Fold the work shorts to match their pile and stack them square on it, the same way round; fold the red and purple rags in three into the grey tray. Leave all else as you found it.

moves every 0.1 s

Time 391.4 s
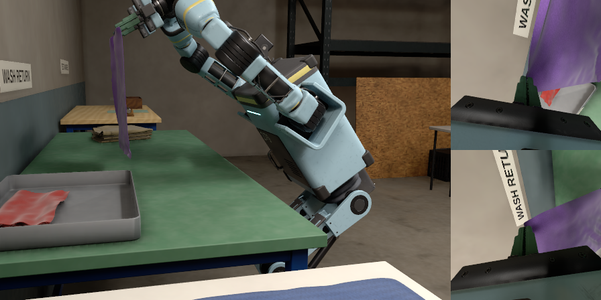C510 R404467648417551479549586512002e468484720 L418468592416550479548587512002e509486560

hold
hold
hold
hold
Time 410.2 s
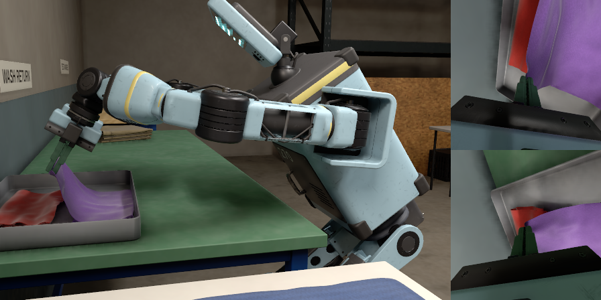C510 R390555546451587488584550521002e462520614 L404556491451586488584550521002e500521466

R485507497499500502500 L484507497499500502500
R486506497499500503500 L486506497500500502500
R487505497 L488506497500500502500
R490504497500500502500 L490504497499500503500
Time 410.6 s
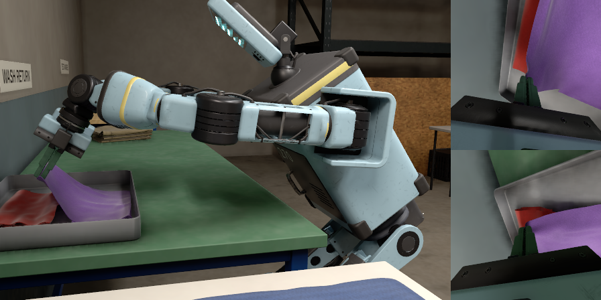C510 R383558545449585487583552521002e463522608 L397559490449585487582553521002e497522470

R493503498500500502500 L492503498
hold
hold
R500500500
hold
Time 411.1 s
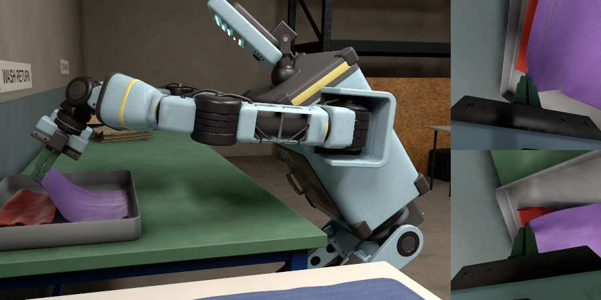C510 R382559545448584487582554521002e464522606 L395560489447584487581554520002e497523471

hold
hold
R503498501 L504498500
R508495502 L508495501
R511494503499500500500 L512494502
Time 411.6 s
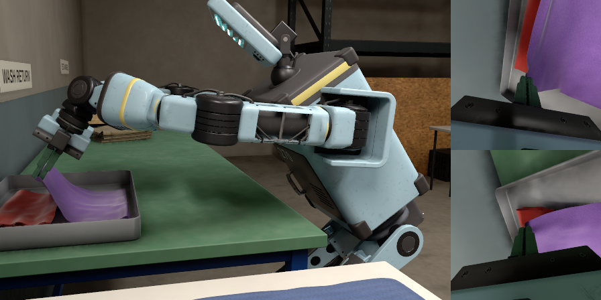C510 R383558545447584488582554521002e463522609 L397559489447584486581554520002e497523470

R514494503 L514494504
R515495504500500499500 L515495503501499499500
R515495504 L516496504
R515497503 L516497504
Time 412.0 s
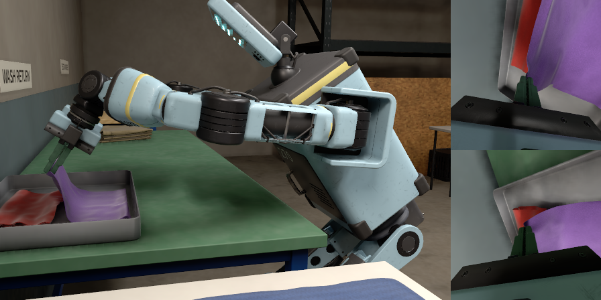C510 R388556546448584487582554520002e462521616 L402557491448584487581554521002e500521464

R516499504 L516499503
R516501504499500500500e498498517 L516501503
R516502504e499497516 L516503504500500500500e507497489
R517503504 L516503504
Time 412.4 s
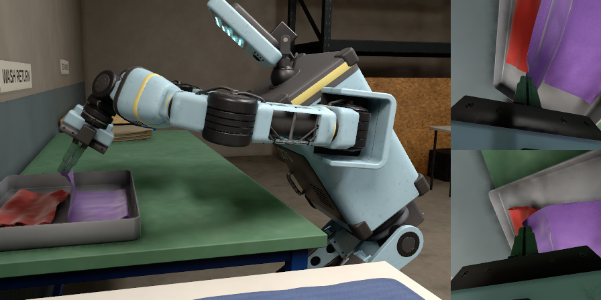C510 R396556548448584486582554520002e461520623 L410557493448584487582554521002e504521459

R517505504500500500500 L516503504500500501500
R515507503500499501500 L516506504499500501500
R514507503 L514507503
R514508503500500501500 L513508503500500501500
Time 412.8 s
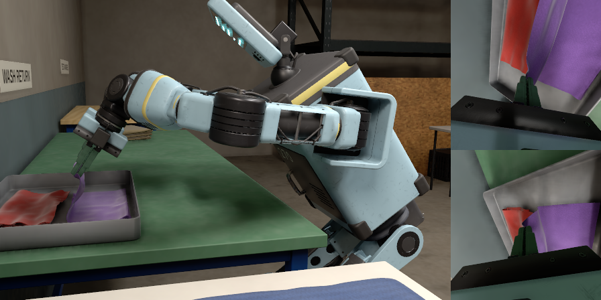C510 R403558549447583486581555521002e460521628 L417559494447583486581555521002e507522455

R513510504 L513510503500500501500
R512512503500500501500 L512512503500500501500
R512513503 L512513502500500501500
R512514502499500501500 L512514503
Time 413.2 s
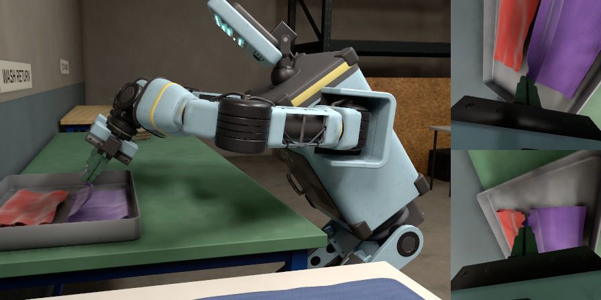C510 R408563551445583486580556520002e460524632 L423564496445583486580556521002e510524451

R511513502 L511513502499500501500
R510512503 L510513503
R511513503 L511513503
R512513503e500502504 L511513502
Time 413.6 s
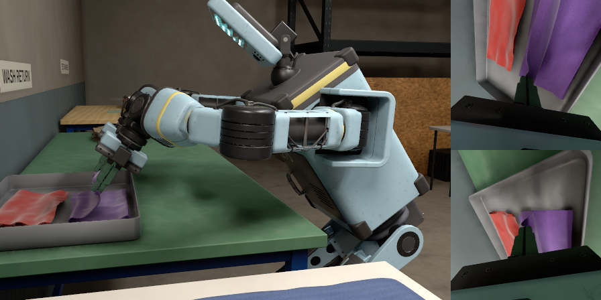C510 R413569552445582485580557520002e460527635 L427570497445582486579557520002e511527449

R512513503 L511513502
R511512503 L511513503
R511513503 L511513503
R510512502 L510512502
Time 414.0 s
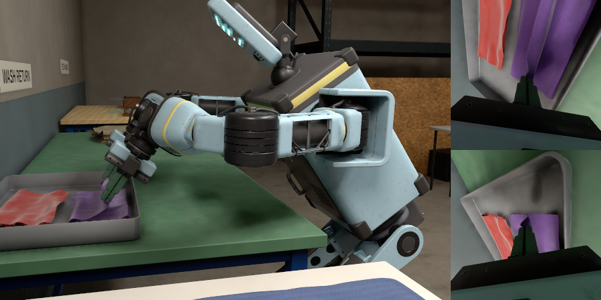C510 R418574553445582485580557520002e460528637 L432575498444582486579557520002e513529447

R509511502 L509510502
R507509501 L507508501
R505506501 L505507501
R503504501 L503504501
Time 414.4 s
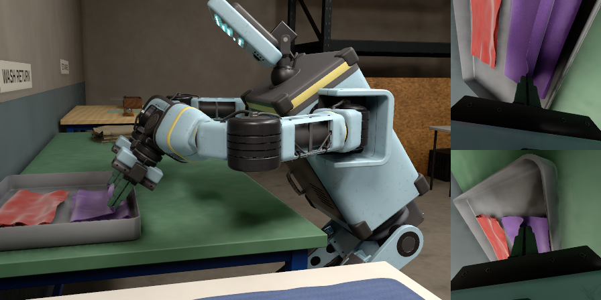C510 R421578554445582485580557520002e460530638 L435579498445582486580557520002e514531446

hold
R500500500
L500500500500500501500
R500500500500500501500
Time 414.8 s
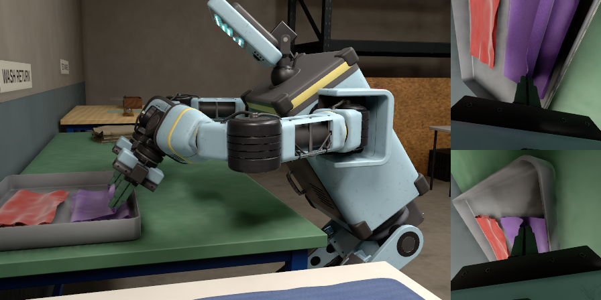C510 R422578554445582486580557520002e460531638 L436579499445582486579557520002e514532446

R500500500
hold
R500500500500500500510 L500500500500500500510
R500500500500500500505 L499500499500500500505
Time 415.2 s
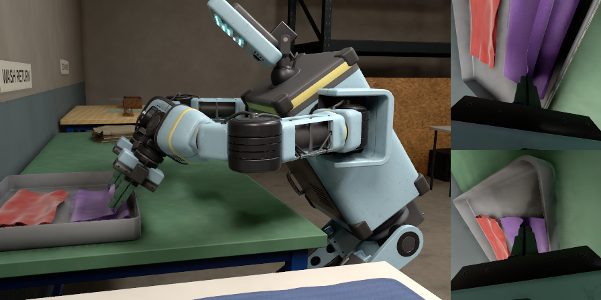C510 R422578554444582486579558520002e460531638 L436579499444582486579558520002e514532446

L499499499500500500504
R499499499 L499499500
R498499499500500500507 L499499500500500500503
L498500500
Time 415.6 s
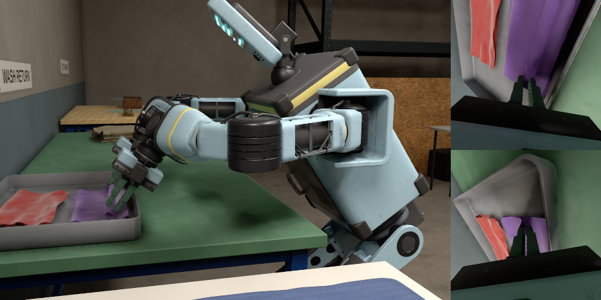C510 R421578554444582486579558520012e460531638 L435579498444582486579558520012e514532446

R499499500500500500504 L498499500500500499504
R499499500
R499498500500500500504 L499498500500500500505
R499498499 L499499499
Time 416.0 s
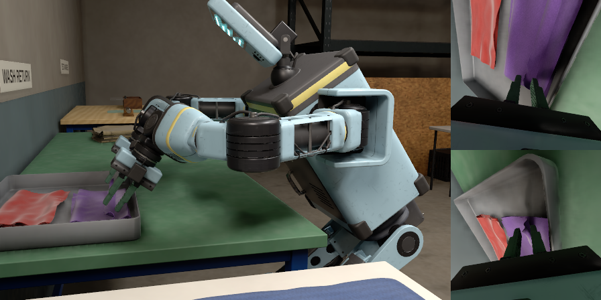C510 R421578554444582486579558520020e460530638 L435579498445582486580557520021e514531446

R499498499501500499500 L498498499
R499497500501500497500 L499497500501500498500
R499495500501500496500 L499495500501500495500
R499492500501500495500 L499492500501500494500
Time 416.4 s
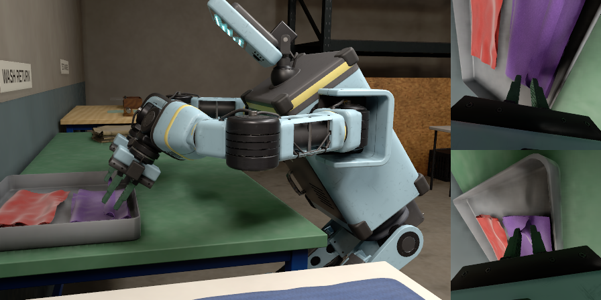C510 R420576554447584487581554521020e460529637 L434577498447584487581554521021e513530447

R499490500502500494500 L500490500501500494500
R499489500502500494500 L500489500502500494500
R500489500501500495500 L500489500502500495500
R500490500501500495500 L500491500501500494500
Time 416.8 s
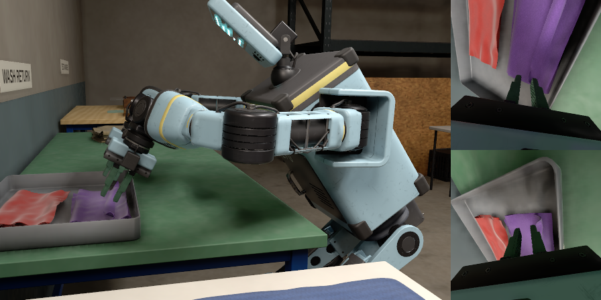C510 R420572554455588488586547522020e460527635 L434573498455588489586547522021e512527448

R500493500502500495500 L500493500501500494500e497490504
R499496500501500496500 L499496500e498493503
hold
hold
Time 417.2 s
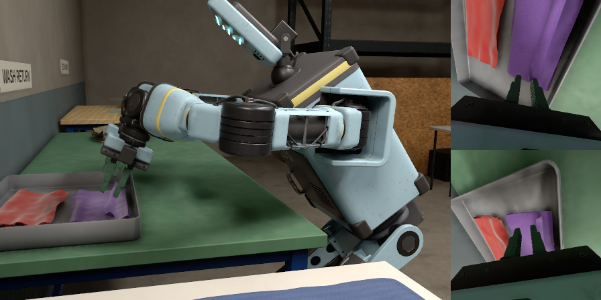C510 R420570554459591490588542522020e460525634 L434571498459591489588542523021e511525450

L500500500
hold
hold
hold
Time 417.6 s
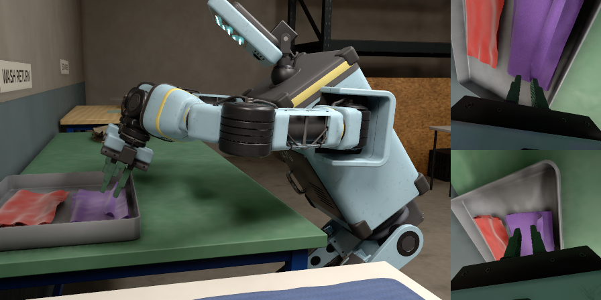C510 R420570554459591490588542522020e460525634 L434571498459591489588542523021e511525450

R499501493498499495495 L495501503505502496494
R499502486496498489490 L491502506510503492490
R498504481495498487500 L487504507512503491500
R497505479494499487500 L486504508511503491497
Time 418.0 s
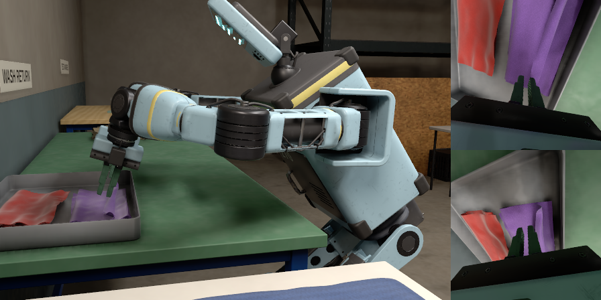C510 R419571547474595483593530522009e460527630 L430572500469595503593529524005e509527452

R497506480494499487500 L487505508511503491500
R498506482494498487490 L488507508511503491495
R499507485495498487500 L490507506511503491500
R499507489495499488500 L494508505511503492500
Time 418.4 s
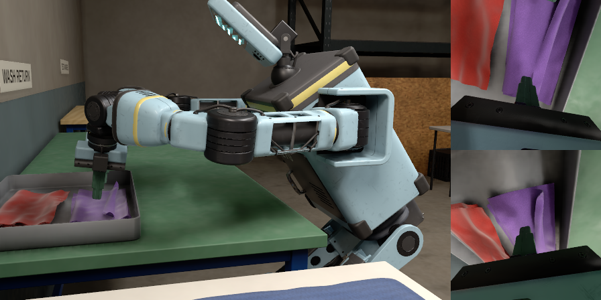C510 R418573541491597476596515523000e461531621 L425574503481597517596514523000e504530459

R500509492495499490500 L497509504509502494500
R501512496496499493500 L499512503506501496500
R501513497497500496500 L499513502505500497500
R500515498497500496500 L499514501504500498500
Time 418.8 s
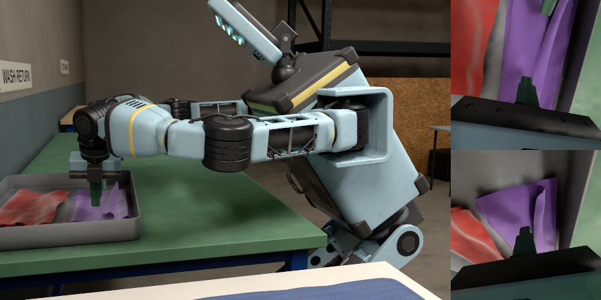C510 R419578538502595470597505523000e461535618 L424579505489595528597505523000e502534461

R500514498497500496500 L500514501504500498500
R501511499498500496500 L500511501504500497500
R501506500499500497500 L500506500503500498500
R500502500 L500502500
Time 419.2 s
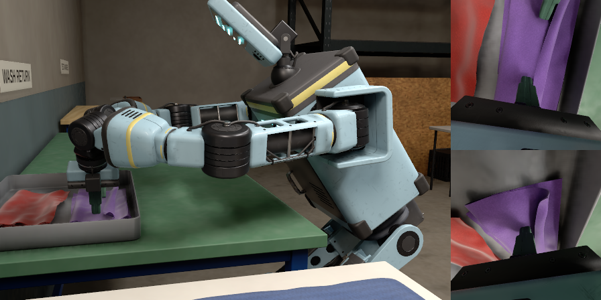C510 R419582538508594467597500523000e461538617 L424584505492594534597500523000e502537462

hold
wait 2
L500500500
R500501500499500500500 L500502500
R500503500 L500503500
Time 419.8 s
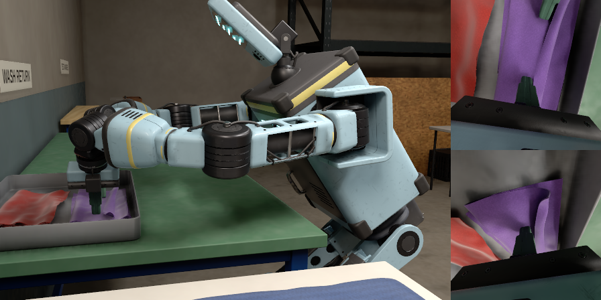C510 R419582538508594467597500523000e461538617 L424584505492594533597500523000e502537462

R500504500 L500503500
R500504500 L500503500
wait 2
R501504500501501499500 L501503500500500499500
R502504501501501498510 L503503501500500498510
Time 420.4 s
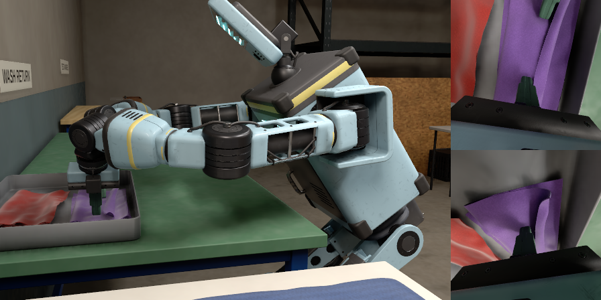C510 R419582538508594466597500523000e461539617 L424584505492594533597500523000e502537462

R503504501501500498507 L503503501500500498507
R503503501500500499509 L503503501500500499510
R502503500500500499500 L503503500500500499500
R502502500501500497506 L503502500500500497506
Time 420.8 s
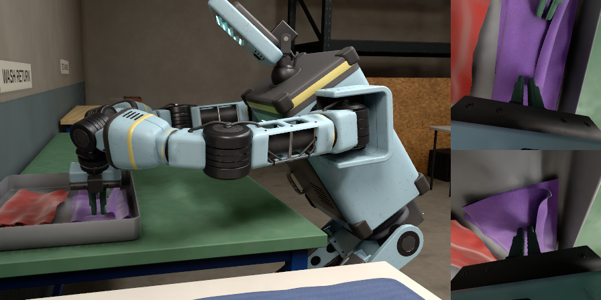C510 R420582538509594466598499522008e461539617 L426584505493594534597499523010e502537461

R502502501502500495500 L503502501501500495500
R502501501502500492504 L502501501502500493505
R503500501503500489500 L503500501502500490500
R502499500503500488504 L503500501502500489506
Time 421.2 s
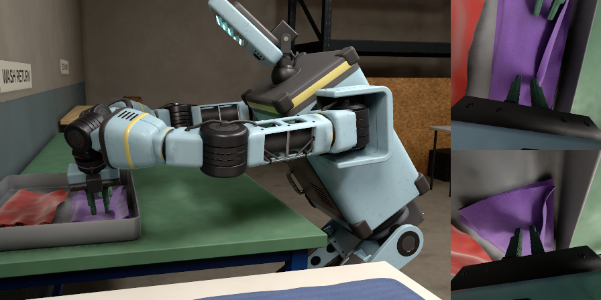C510 R421582538519593469597488522016e462538612 L427584506502593536597489523020e500537465

R502498500503500488500 L503500501503500489500
R502499500503500489506 L503500501502501490506
R503501500502499492500 L503500501501501492500
R503502501501499495504 L503501501501500496505
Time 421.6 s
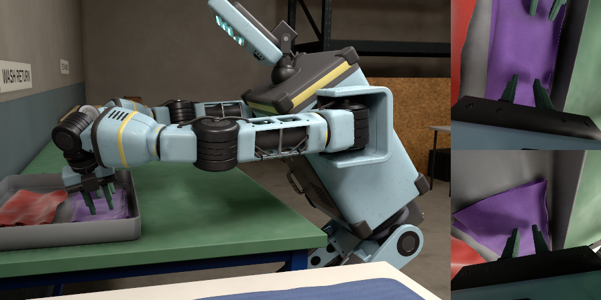C510 R422581538533590472594473522026e466534599 L428583506515591538594476522032e496535473

R503503501501500498500 L503501501
R501503500501501500505 L502502501500500499505
R501503501 L501502501
L500501500
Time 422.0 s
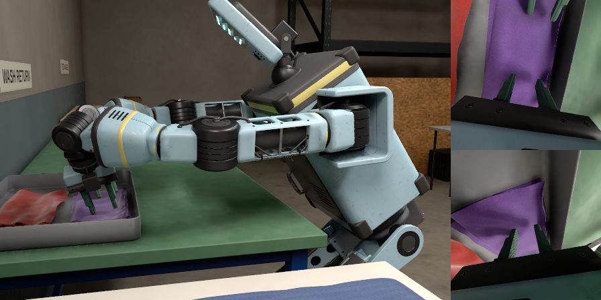C510 R422580538534590472593471521034e466534599 L429582506516591539594474522042e496535472

L500499500500500500500
hold
L500501500
L500502500
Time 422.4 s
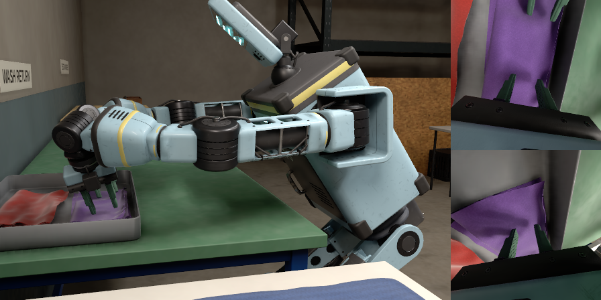C510 R422580538534590472593471521034e466534600 L429582506516591539594475522042e496535472

L500502500
hold
hold
R500503500500500501500 L500502500500500501500
R500504501499499505500 L500503500499499505500
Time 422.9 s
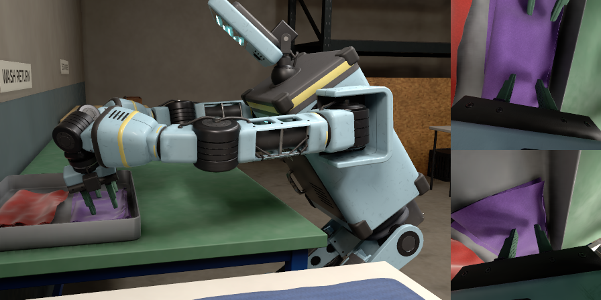C510 R422580538533590472594472522034e465535600 L429582506515591539594475522042e497536471

R501505501499499509500 L501504501498499508500
R501504501498500510500 L502504501498500509500
R501504501498500509503 L502504500498500508504
R502504500498500508500 L502503500498500507500
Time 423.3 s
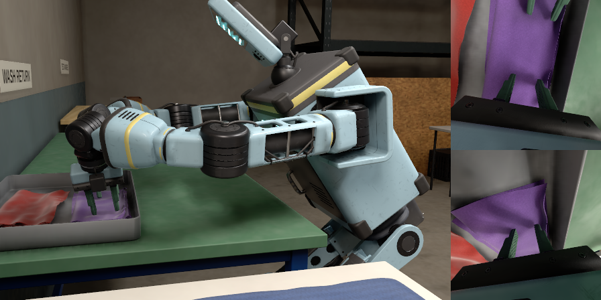C510 R423581539521593470596486523037e462538613 L430583506503593536597488523046e501537463

R503504500498500507504 L503503501498500506505
R503503501498500506500 L503503500499500505500
R503503501499500505505 L503503500499500504504
R503503501499500504500 L503503500499500503500
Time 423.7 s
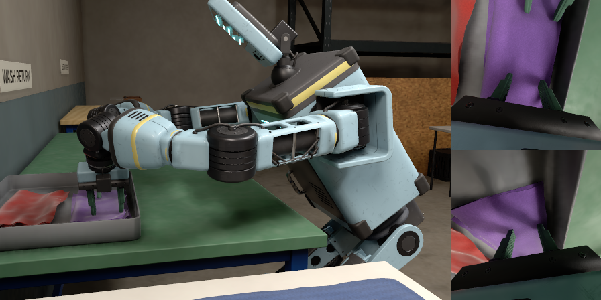C510 R424582539512594468597496523046e461540619 L431584506495594534597497523054e505538458

R503503500499500503505 L502503501499500502506
R502503501499500502500 L502503501499500502500
hold
R500503500 L500503500500500501500
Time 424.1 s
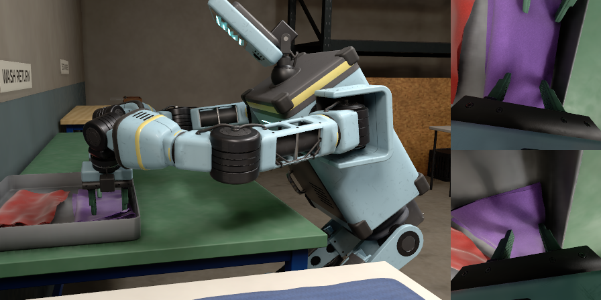C510 R425582539508594467597500523051e461541622 L432584507492594533597500523060e506538456

R500504500
hold
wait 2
R500500500 L500499500
R500497500 L499496500
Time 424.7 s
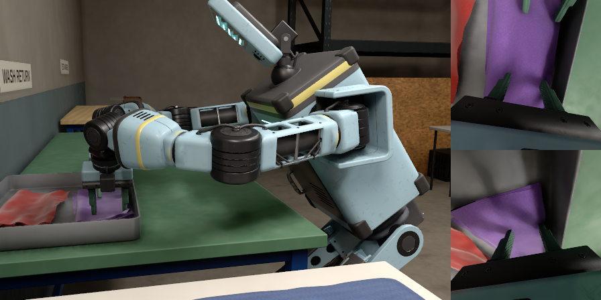C510 R425582539509594467597499523051e461541622 L432584507492594533597500523060e506538456

R500492500 L499491500
R500488500500500501500 L499487500
R499486500 L499486500
R498485500 L499486499
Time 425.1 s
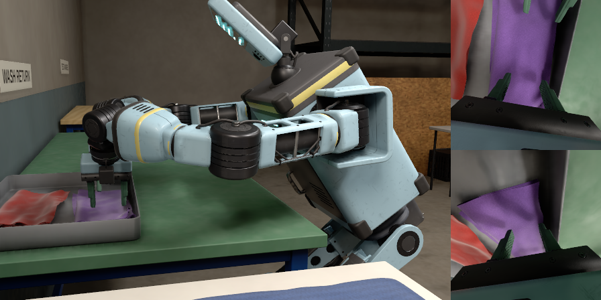C510 R425577539508594467597500523051e461539622 L431579507492594533597500523060e506536456

R498484502501500503500 L500484498498500502500
R497482506503500506500 L500482496495500504500
R496480511503501507500 L501480493494500505500
R495480513503501507500 L502480490494499505500
